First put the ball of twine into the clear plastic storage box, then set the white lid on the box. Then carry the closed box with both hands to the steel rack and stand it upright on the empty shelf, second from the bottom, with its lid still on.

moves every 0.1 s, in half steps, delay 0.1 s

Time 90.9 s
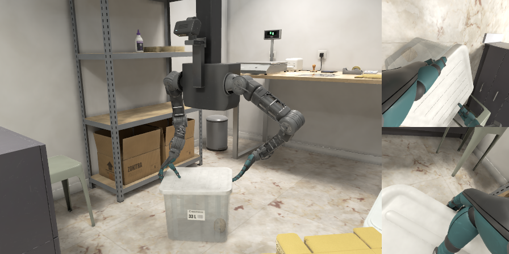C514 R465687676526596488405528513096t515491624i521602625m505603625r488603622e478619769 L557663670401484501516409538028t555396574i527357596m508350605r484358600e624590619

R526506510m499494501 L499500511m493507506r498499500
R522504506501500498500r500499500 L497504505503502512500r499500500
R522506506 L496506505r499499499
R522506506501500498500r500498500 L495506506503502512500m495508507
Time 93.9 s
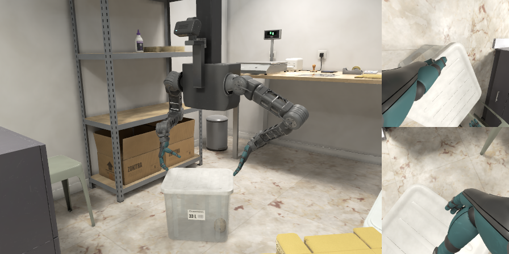C514 R468664682570566474430571489096t515491624i521602625m504602626r488603622e470609787 L552655674400505501495407537029t555396574i527357596m504347602r482355597e627582617

R506486510490494475500 L481502507500500487500
R506486510490494475500 L480502506500500487500
R507486508487494476500 L479500503500498487500
R509486509487494476500 L480500504500498487500
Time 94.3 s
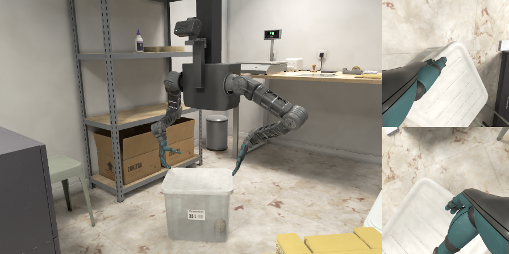C514 R470660684584547472447582478096t515491624i521602625m504602626r488603622e467605791 L547656675401517500484409538029t555396574i527357596m504347602r482355597e627585618

R509486509489494477500 L480502504500500487500
R505486507488496479500 L482502505499500488500
R505490504491496482500 L485500504498500490500
R505494504494496488500 L492500503499500493500
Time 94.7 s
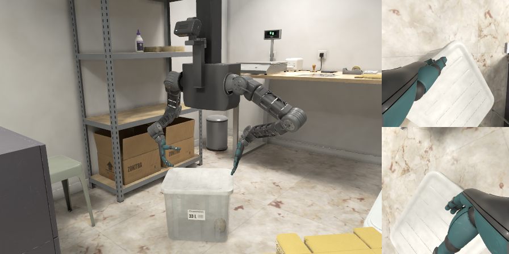C514 R472656686590532472460587471096t515491624i521602625m504602626r488603622e466604793 L544657676403525500477410538029t555396574i527357596m504347602r482355597e626587619

L496500500
hold
hold
hold
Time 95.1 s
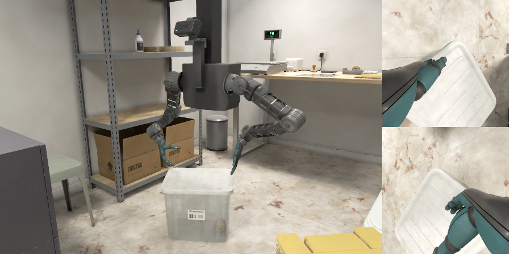C514 R472656686592529473463588469096t515491624i521602625m504602626r488603622e465603793 L543657676404527500475411538029t555396574i527357596m504347602r482355597e625588619

Rt501500500i500501500
Rt517510502i500508497m500504499r500501499
Rt546536497i502522490m500517497r499508497
Rt558565480i504530482m500536489r498516495
Rt540584460i505536473m500543480r496534483
